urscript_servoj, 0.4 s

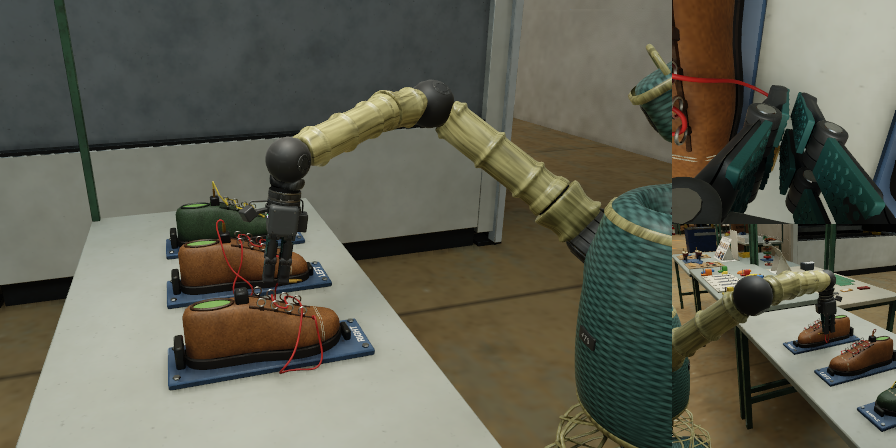R joints 131 26 57 87 -56 -72 43, 826 -70 938, 15 8 -99, 10 -99 -7, 6. Torso joints 366. Camera 767 969 1426, -6 -94 -35, -100 7 -1
servoj([2.2837, 0.4527, 0.9919, 1.5194, -0.9790, -1.2649, 0.7454])
rq_move(241)
set_torso([0.366])

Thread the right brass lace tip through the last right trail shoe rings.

servoj([2.3231, 0.3440, 0.9179, 1.4156, -0.9481, -1.2376, 1.1533])
rq_move(255)
set_torso([0.367])
